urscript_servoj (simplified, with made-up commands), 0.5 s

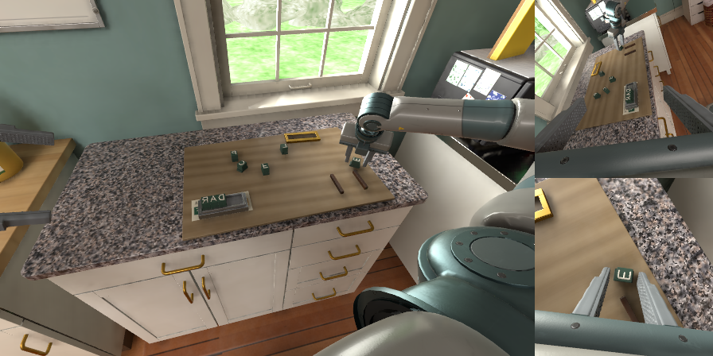R joints 62 90 -73 120 -122 80 92, 469 -622 40, 24 -36 -90, -83 -55 0, 46. L joints 55 35 -19 114 -71 87 -46, 527 100 299, -3 -89 -46, -92 21 -34, 128. Torso joints 731. Base. Camera 123 -46 549, 60 -39 -70, -54 -84 0
right: servoj([1.0862, 1.5763, -1.2710, 2.1017, -2.1243, 1.3993, 1.5977])
right: rq_move(164)
left: servoj([0.9607, 0.6180, -0.3378, 1.9870, -1.2343, 1.5200, -0.7955])
left: rq_move(0)
set_torso([0.731])
set_base([0.000, 0.000, 0.0000])

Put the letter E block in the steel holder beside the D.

right: servoj([1.0845, 1.5735, -1.2716, 2.0989, -2.1239, 1.3979, 1.5976])
right: rq_move(226)
set_base([0.000, 0.000, 0.0004])
